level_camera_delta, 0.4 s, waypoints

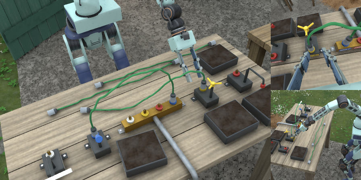R 180 800 869, 29 76 -59, -87 -5 -49, 46. Base. Camera 900, -6 71 71, 100 9 0

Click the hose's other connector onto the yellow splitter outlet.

R380485512520475538500
